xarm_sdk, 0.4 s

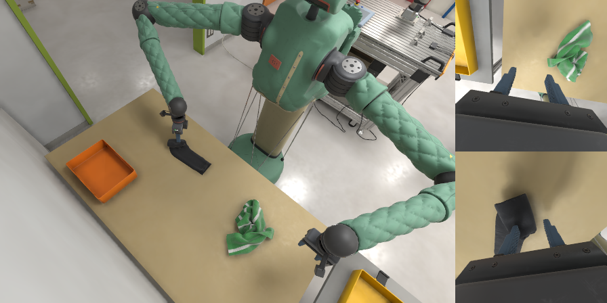R 584 -250 853, 11 9 -99, -79 -59 -14, 50. L 675 544 1071, 0 -1 -100, 0 -100 1, 60. Base. Camera 1015 335 1924, -44 -27 -86, -66 74 10
right.set_servo_cartesian([584.2, -249.7, 852.8, -171.7, 0.1, -53.0])
right.set_gripper_position(385)
left.set_servo_cartesian([675.4, 544.0, 1071.0, 179.7, 0.1, 0.2])
left.set_gripper_position(461)
base.move(0.0, 0.0, 0.0)

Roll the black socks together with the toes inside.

right.set_servo_cartesian([590.5, -245.4, 817.4, -171.7, -0.1, -52.2])
left.set_servo_cartesian([676.2, 544.3, 1070.2, 179.7, 0.1, 0.2])
base.move(0.1, 0.0, 0.0)
